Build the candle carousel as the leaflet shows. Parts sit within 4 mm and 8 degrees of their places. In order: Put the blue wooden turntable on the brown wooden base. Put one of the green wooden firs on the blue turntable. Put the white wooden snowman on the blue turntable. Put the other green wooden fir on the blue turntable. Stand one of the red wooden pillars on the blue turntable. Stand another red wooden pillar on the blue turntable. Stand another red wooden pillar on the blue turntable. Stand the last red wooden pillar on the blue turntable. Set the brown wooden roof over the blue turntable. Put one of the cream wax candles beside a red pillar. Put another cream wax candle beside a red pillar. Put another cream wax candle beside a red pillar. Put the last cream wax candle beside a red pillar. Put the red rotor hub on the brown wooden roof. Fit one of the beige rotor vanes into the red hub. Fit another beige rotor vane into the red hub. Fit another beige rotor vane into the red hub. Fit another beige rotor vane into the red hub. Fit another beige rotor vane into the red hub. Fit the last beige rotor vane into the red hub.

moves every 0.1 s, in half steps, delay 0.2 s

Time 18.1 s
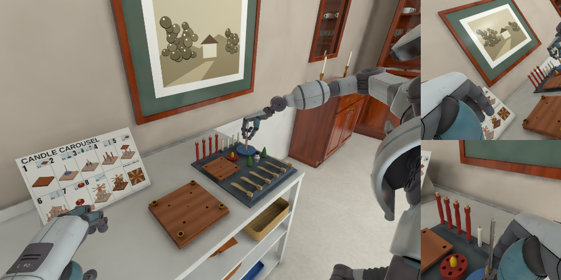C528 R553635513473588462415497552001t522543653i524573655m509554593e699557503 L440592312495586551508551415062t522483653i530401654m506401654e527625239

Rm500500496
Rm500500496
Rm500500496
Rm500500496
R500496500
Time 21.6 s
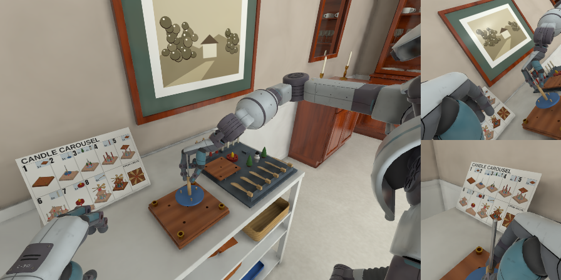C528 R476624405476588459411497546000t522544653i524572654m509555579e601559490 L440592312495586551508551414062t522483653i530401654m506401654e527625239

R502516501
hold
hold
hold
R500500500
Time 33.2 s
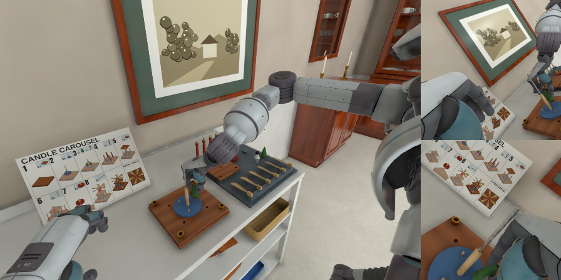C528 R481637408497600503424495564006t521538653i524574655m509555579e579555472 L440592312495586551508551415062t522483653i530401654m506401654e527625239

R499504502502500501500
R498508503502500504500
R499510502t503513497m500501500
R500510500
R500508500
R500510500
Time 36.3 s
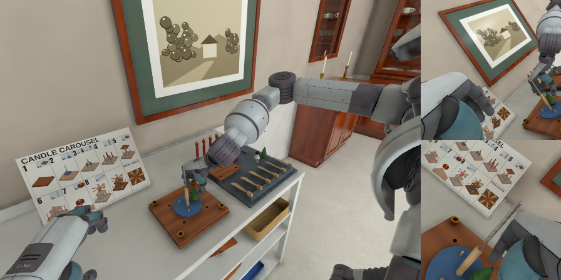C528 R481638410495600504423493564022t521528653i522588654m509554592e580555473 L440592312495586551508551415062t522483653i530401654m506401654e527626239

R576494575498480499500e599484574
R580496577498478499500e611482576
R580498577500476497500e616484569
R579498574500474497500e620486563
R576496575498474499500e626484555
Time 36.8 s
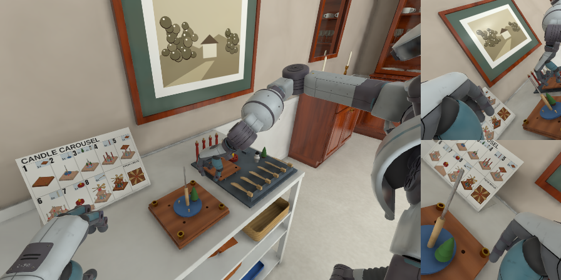C528 R498634426494600503415493552024t521528653i522589654m509554593e602550490 L440592312495586551508551415062t522483653i530401654m506401654e527626239

R578500576498472499500e630486547
R580498577498472499500e631482538
R581502576500472497500e633488532
R578498576500472497500e630484523
R578498576498472499500e629480514
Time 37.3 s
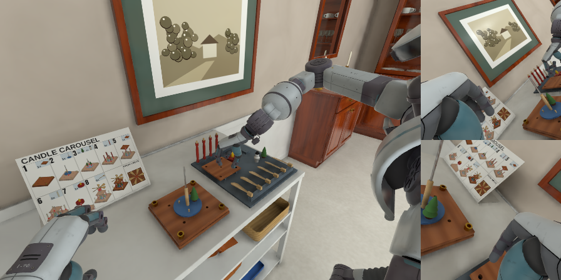C528 R519634445495600502405494529024t521528653i522589654m509554593e635546504 L440592312495586551508551415062t522483653i530401654m506401654e527626239

R577498578498472499500e622480507
R577500578500474497500e614480501
R577500578500476497500e606482495
R577500578498476499500e609500492
R575502574498478499500e601512488
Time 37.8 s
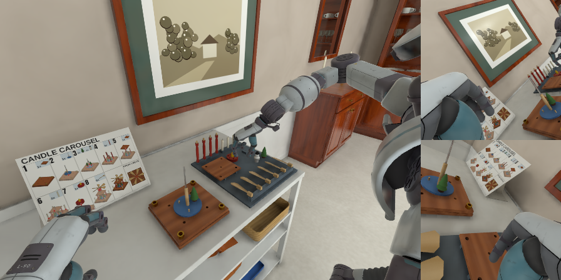C528 R540634465495600501400495504024t521528653i522589654m509554593e668542507 L440592312495586551508551415062t522483653i530401654m506401654e527626239

R573508570500482497500e592524487
R559504562500486497500e575530486
R550514547500488497500e558528489
R529514532
R515518516
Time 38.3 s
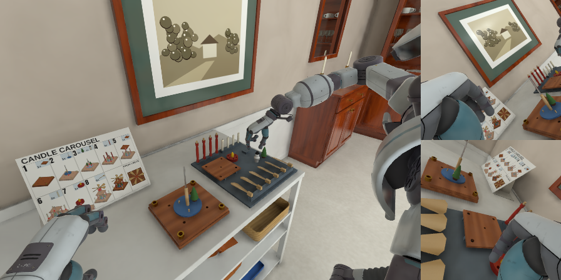C528 R559635483496600500401496486024t521528653i522589654m509554593e694546504 L441592312495586551508551415062t522483653i530401654m506401654e527625239

R505512506
hold
hold
R500512500
R500526500
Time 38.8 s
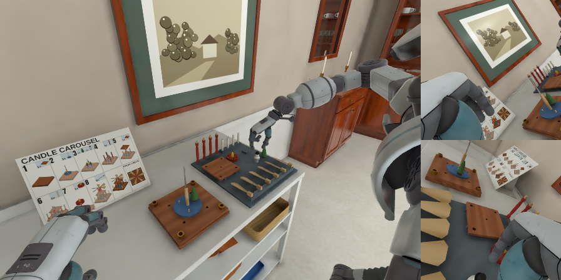C528 R564638488496600500402496483024t521528653i522589654m509554593e698548503 L440592312495586551508551415062t522483653i530401654m506401654e527625239

R500540500
R500546500
R500542500
R500530500e488502503
R500516500500500500500
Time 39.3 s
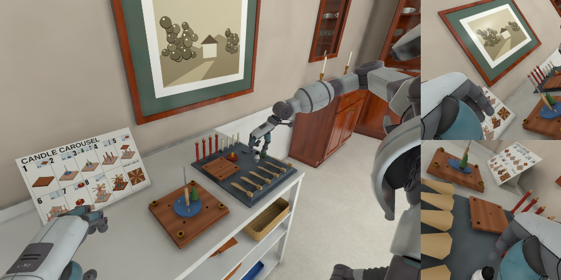C528 R564646488496600500402496483024t521528653i522589654m509554593e696551504 L440592312495586551508551415062t522483653i530401654m506401654e527625239

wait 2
Rt500502500i500499500
Rt500505500i500496500
Rt500508500i500493500
Rt500510500i501490500
Rt500510500i501489500
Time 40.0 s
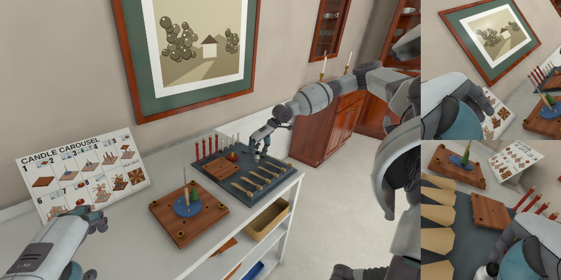C528 R564649488496600500402496483022t521529653i522588654m509554593e694551504 L440592312495586551508551415062t522483653i530401654m506401654e527625239

Rt500502500i500498500
Rt500498500i500501500
Rt500502499i500497499
Rt501508498i501491498m500500496
Rt501513497i502487497
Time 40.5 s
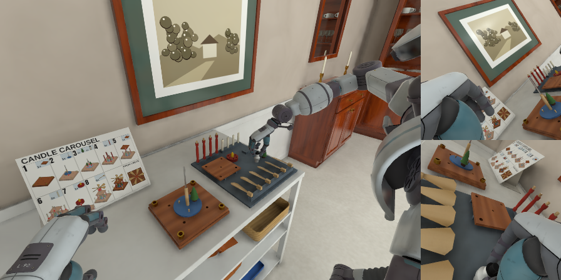C528 R564649488496600500402496483009t521538653i523579655m509554593e694551504 L440592312495586551508551415062t522483653i530401654m506401654e527625239

Rm500499496
Rm500500496
Ri502489497m500500496
Rm500500496
Rt502511497m500500496
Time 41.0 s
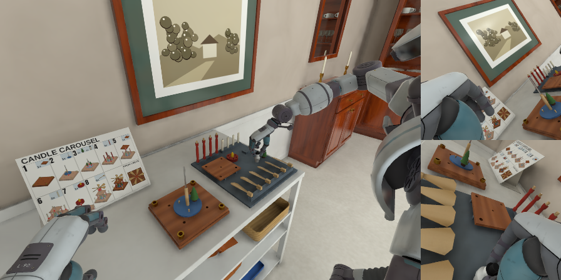C528 R564649488496600500402496483005t521540653i524576654m509554588e694551504 L440592312495586551508551415062t522483653i530401654m506401654e527625239

R500498500
R500486500m500500496
R497472498
R487460488500498500500m500501497
R474452475500496500500
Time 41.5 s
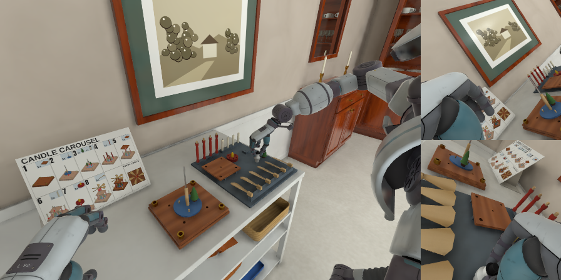C528 R564648488496600500402496483005t521540653i524576654m509554582e695551504 L440592312495586551508551415062t522483653i530401654m506401654e527626239

R453448460500492500500
R435450446500488500500e433470512
R426452439500486500500e416466512
R422450437500484500500e413466510
R424452435498482499500e410476507
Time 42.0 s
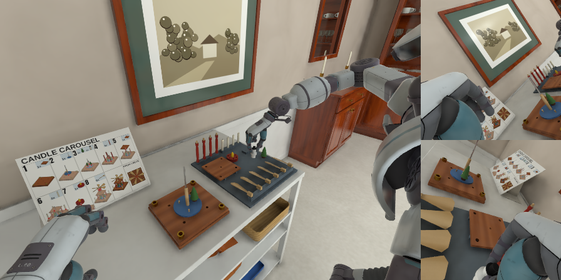C528 R555636480496600500403496478005t521540653i524576654m509555579e687546505 L441592312495586551508551414062t522483653i530401654m506401654e527625239

R425454434498482499500e408478503
R422452434500482500500e410476500
R421450436500482503500e409476494
R423456432499480502500e409478492
R424454435499480502500
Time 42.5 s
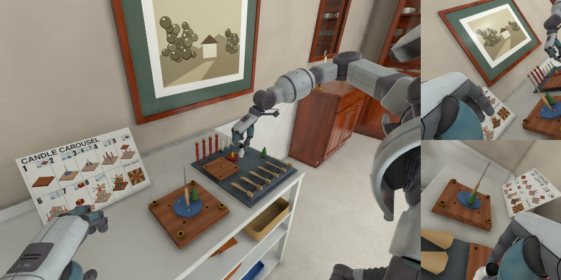C528 R534623463497600499407497463005t521540653i524576654m509555579e663539507 L440592312495586551508551414062t522483653i530401654m506401654e527626239

R422454434500478500500
R422454434500478500500e409490482
R422454434499478502500e410488477
R422454434500480503500
R424456435502480501500
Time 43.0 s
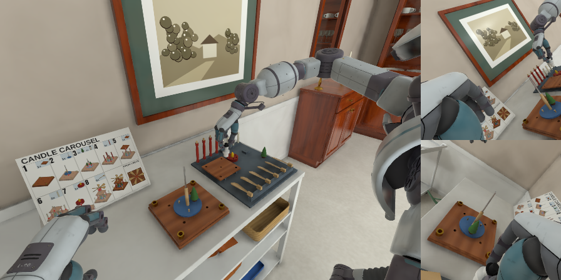C528 R514611445498600498416497446005t521540653i524576654m509555579e638535503 L440592312495586551508551414062t522483653i530401654m506401654e527625239

R422450434500480500500e409494464
R424454435499480502500e410494460
R422454434499480502500e411496456
R422460434500480500500e406506449
R419466432502480501500e403508442
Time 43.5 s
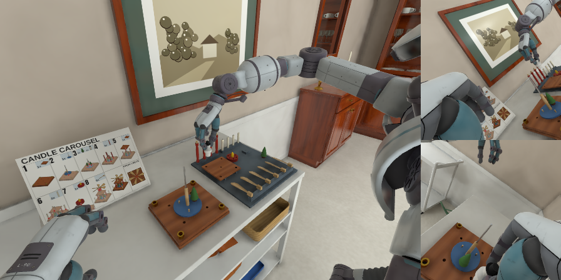C528 R493599428497600498428497431005t521540653i524576654m509555579e614533495 L440592312495586551508551414062t522483653i530401654m506401654e527625239

R417486430500482503500e408510439
R422516431499484502500
R434544445500484503500
R450578460502486501500e436558455
R470600477500488500500e462562471
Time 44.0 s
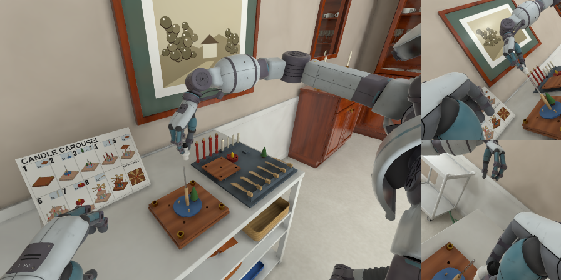C528 R472593410498600497441496419004t522541652i524575654m509555579e589536479 L440592312495586551508551414062t522483653i530401654m506401654e527625239

R486608489499490502500e473564482
R495606496500494503500
R501604498
R503588500e497550498
R502574501e500538497
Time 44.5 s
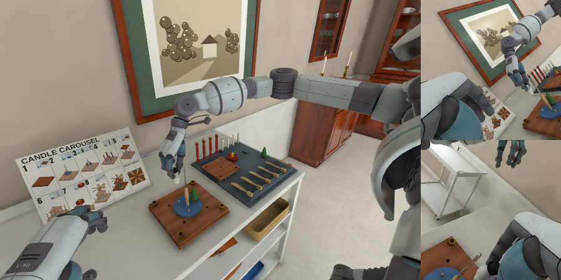C528 R464618404498600497450496414004t522541652i524575654m509555579e579552472 L440592312495586551508551414062t522483653i530401654m506401654e527625239

R500552500e498526496
R500536500t502511497i501490497m500500499e500520497
R499518502
hold
hold
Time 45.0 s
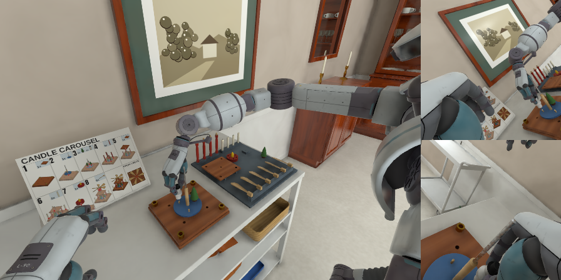C528 R464636404497600497450496414004t522541652i524575654m509555579e578562471 L440592312495586551508551415062t522483653i530401654m506401654e527625239

hold
R502502501
R502508501
R500512500
R498512499
R500510500
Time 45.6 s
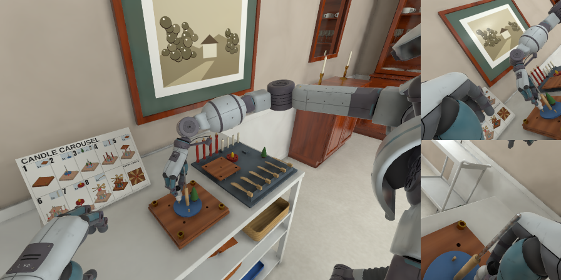C528 R464637404497600497450497414004t522541652i524575654m509555578e578563471 L440592312495586551508551415062t522483653i530401654m506401654e527625239

R500510500
R500508500
R500508500
R500508500
R500510500
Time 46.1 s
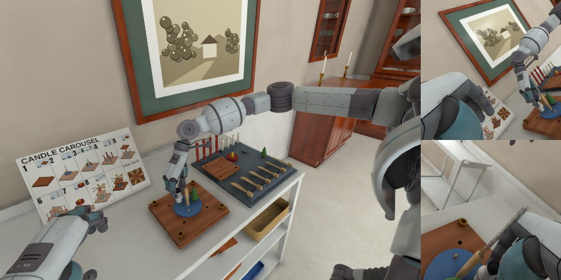C528 R464640404497600497450497414004t522541652i524575654m509555578e578565470 L440592312495586551508551415062t522483653i530401654m506401654e527625239

R501510498
R501510498
R500508500
hold
R500502500
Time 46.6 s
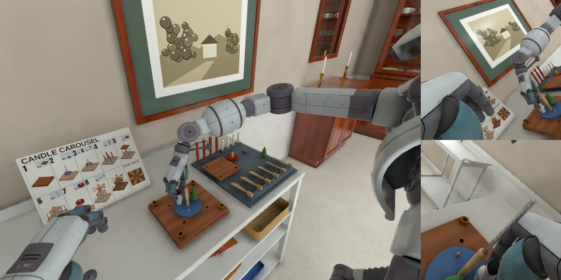C528 R464643404497600497450496414003t522541652i524575654m509555578e578567470 L440592312495586551508551415062t522483653i530401654m506401654e527625239

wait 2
Rt501507498i501493498
Rt500502500i500498500
Rt500499500i500501500
hold
Rt500499500i500501500
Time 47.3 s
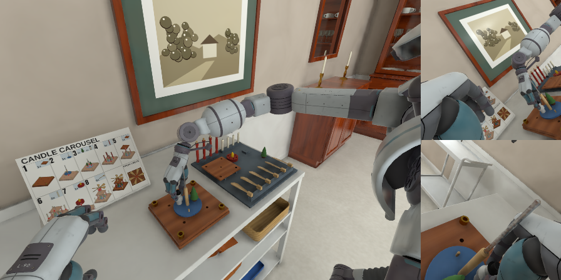C528 R464643404497600497450496414005t521541653i524575655m509555578e578567470 L440592312495586551508551415062t522483653i530401654m506401654e527625239

Ri500501500
Rt501497500i500503500
Rt501491500i499508500m500500502
Rt500486500i498512500m500499509
Rt500490500i499509500m500499511
Rt499496500i499504500m500499509
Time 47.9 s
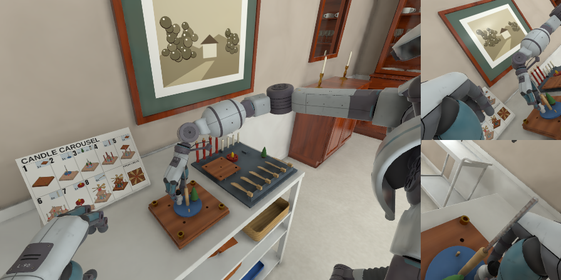C528 R464643404497600497450497414014t522534653i523582655m509555580e578567470 L440592312495586551508551415062t522483653i530401654m506401654e527625239

Rm500500506
R500498500
R500486500m500500503e499488502
R500470500e498478503
R500450500e501470506
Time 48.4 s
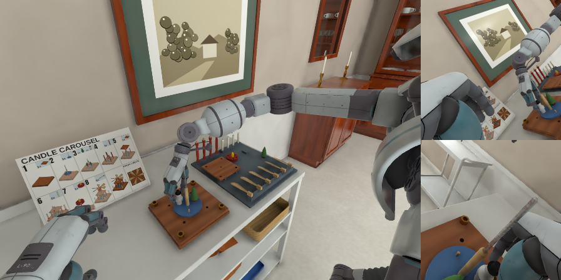C528 R464643404497600497450497414023t521528653i522588655m509554592e578567470 L440592312495586551508551415062t522483653i530401654m506401654e527625239

R500434500t500501500i500499500e501462506
R499414502t500502500i500497500m500501499e501450506
R502402501t501506499i501493499m500500497e505444506
R504392501500502500500t500500501i500499500m500501500e508440509
R509390504500506500500i500502500e518432513
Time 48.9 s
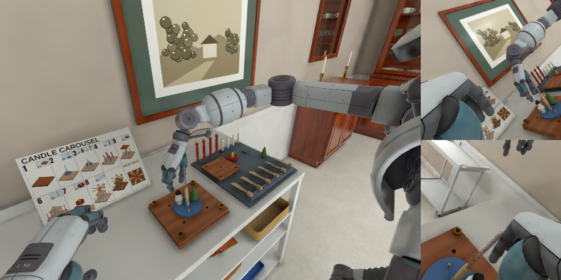C528 R464626404497600498450497414021t521529653i522587655m509554592e578558472 L440592312495586551508551415062t522483653i530401654m506401654e527626239

R521398516500508500500e530434523
R533402530499510502500t500499500e546436535
R554428548499510502500e566448549
R570452560502512501500
R580480567502512501500
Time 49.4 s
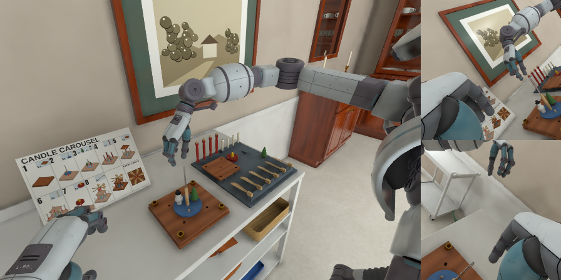C528 R470599408496600498444496417022t521529654i523587654m509555593e585541477 L440592311495586551508551415062t522483653i530401654m506401654e527625239

R583504570500512500500e594488561
R583522570500514500500e595496556
R581530568502514501500e599496552
R581534568502514501500e598500546
R581534568502516501500e599506542
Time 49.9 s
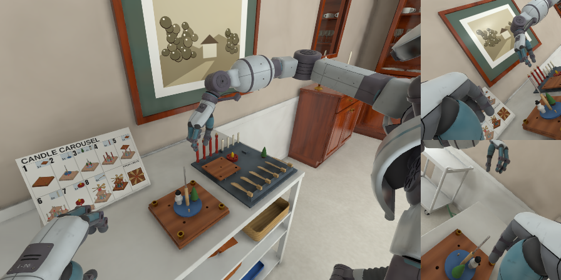C528 R491598426494600500435496425022t521528653i523587654m509555593e609535492 L440592312495586551508551415062t522483653i530401654m506401654e527626239

R581534568502516501500e596504535
R580532567502514501500e596502529
R580532567503514500500e598506526
R581534566503516500500e600512523
R580532567502516501500e600512517
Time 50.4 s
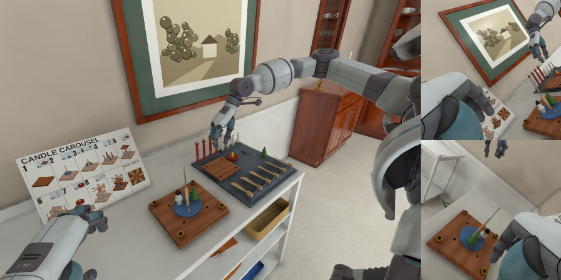C528 R512607444492600502425495434022t521528653i523587654m509555593e635535503 L440592312495586551508551415062t522483653i530401654m506401654e527625239

R581536568502516501500e600514513
R581532568502516501500e600512507
R582534567503514500500
R580532567503514500500
R580536567503514500500e598524496
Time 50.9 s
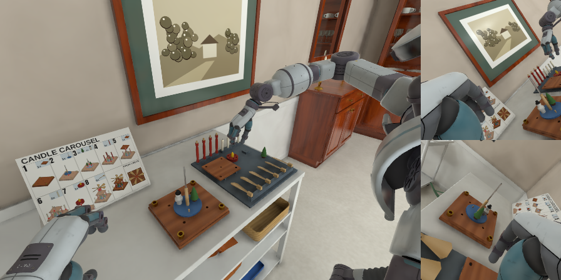C528 R533615462491599505416495446022t521528653i523587654m509555593e662539507 L440592312495586551508551415062t522483653i530401654m506401654e527626239

R580532567503514500500e597518490
R581532566503514500500e595522486
R578532569503514502500e596522482
R581540566503512500500e593526480
R576532565503510500500e582522477
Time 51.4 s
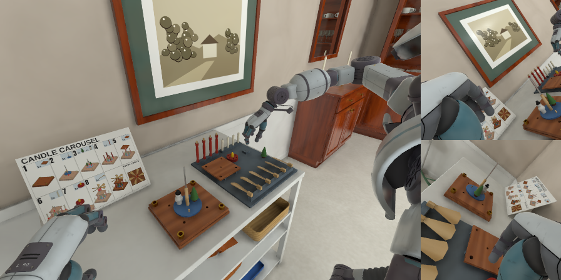C528 R555624480491599509410495457022t521528653i523587654m509555593e688545505 L440592312495586551508551415062t522483653i530401654m506401654e527625239

R572534561503510500500e572520477
R560536553
R546532539501506498500
R528526523
R515524514
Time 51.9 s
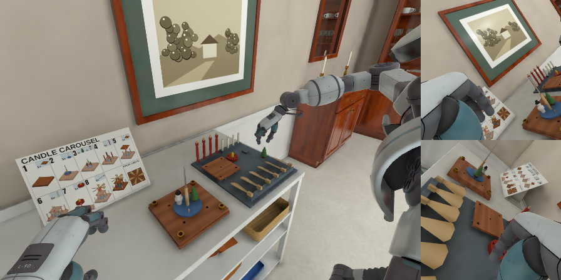C528 R573633495491599511407495464022t521528653i523587654m509555593e709551499 L440592312495586551508551415062t522483653i530401654m506401654e527626239

R504514505500500500500
hold
hold
R501502498
R501514498
R500528500
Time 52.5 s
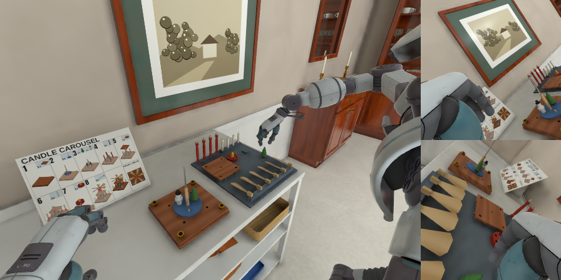C528 R576637498491599511406495466022t521528653i523587654m509555593e713553498 L440592312495586551508551415062t522483653i530401654m506401654e527626239

R499544502
R497552500
R500548500
R500532500e489498504
R501516498e496494502
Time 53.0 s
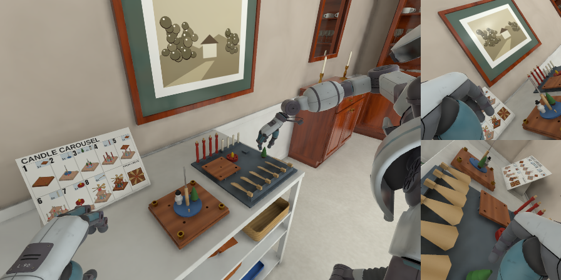C528 R576646497491599511406496466022t521528653i523587654m509555593e710555499 L440592312495586551508551415062t522483653i530401654m506401654e527626239

Re500498500
hold
Rt500503500i500499500
Rt500506500i500496500
Rt500509500i500492500
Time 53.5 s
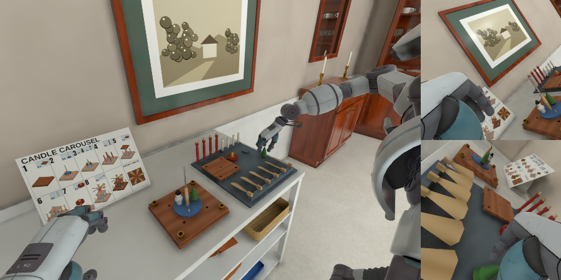C528 R576650497491599511406496466022t521528653i523587654m509555593e709555499 L440592312495586551508551415062t522483653i530401654m506401654e527625239

R500500500t500511500i501490501
Rt500510500i501489500
Rt500504499i500496499
Rt501507497i501493497m500499497
Rt502512496i502489496m500499496
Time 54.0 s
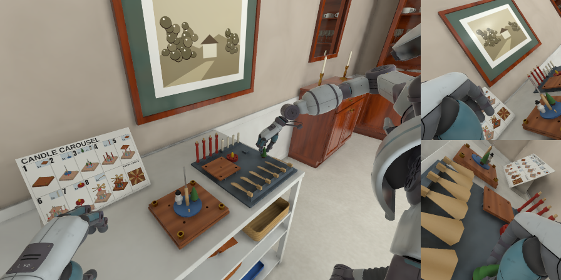C528 R576650497491599511406496466007t521539654i523578656m509555593e709555499 L440592312495586551508551415062t522483653i530401654m506401654e527625239

hold
Rt501511497m500500496
Rt501511497m500500496
Rm500500496
Rm500500496
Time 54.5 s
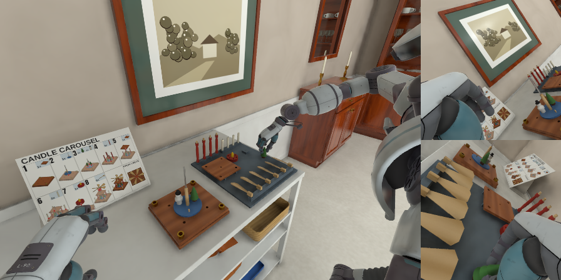C528 R576650497491599511406496466004t521541653i524577654m509554588e709555499 L440592312495586551508551415062t522483653i530401654m506401654e527625239

R500498500
R500486500m500500496
R498472499
R487460488m500501497
R473452472
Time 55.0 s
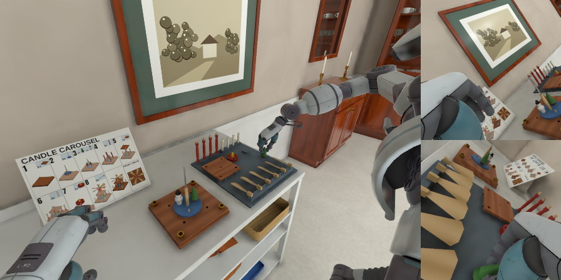C528 R576649497491599511406496466005t521541653i524577654m509554583e709555499 L440592312495586551508551415062t522483653i530401654m506401654e527625239

R455450454
R440452437e448476519
R430454427e433470522
R429454424e424472521
R430456423e421478518
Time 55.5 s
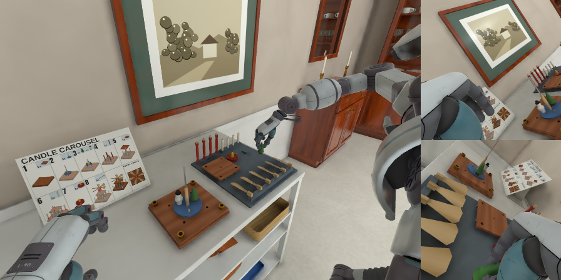C528 R567637488491599511406496466005t521541653i524577654m509555580e704551501 L441592312495586551508551414062t522483653i530401654m506401654e527625239

R429456424e415476516
R428458423e408474513
R428460423e407476510
R426454422e404470505
R430460423
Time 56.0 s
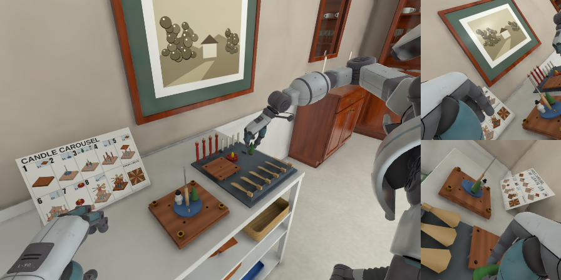C528 R549626469492599512406496466005t521541653i524577654m509555580e682545506 L441592312496586551508551414062t522483653i530401654m506401654e527625239

R428454423
R429460424e400474493
R429458424e400468487
R428456423e397470480
R428454423t502512497m500501499e400472477
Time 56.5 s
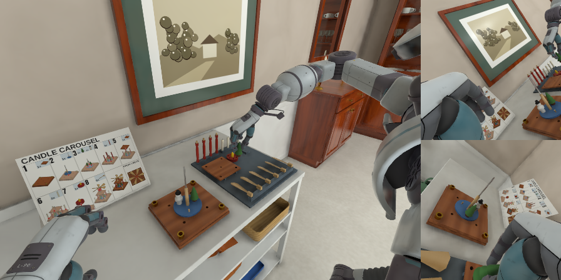C528 R529615448492599512406496466005t521541653i524577654m509555580e656537506 L440592312495586551508551414062t522483653i530401654m506401654e527625239

R429458424e403472472
R429458424e404466465
R429462424
R428452423
R428454423e412468454
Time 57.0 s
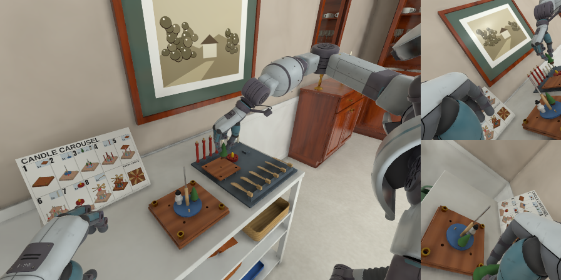C528 R510604428492599511406496466005t521541653i524577654m509556579e629529500 L440592312495586551508551414062t522483653i530401654m506401654e527626239

R428462423
R426468422
R427492420500500500500e410494443
R428512423e414498441
R438548436
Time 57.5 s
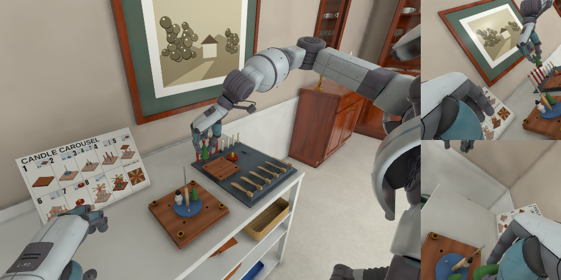C528 R491593408492599512406496466005t522541653i524577654m509556579e605522487 L441592312495586551508551414062t522483653i530401654m506401654e527625239

R454578451
R472600471e454560478 Le501500498
R485608486e468562489
R497612498e480566497
R502608501e488572503
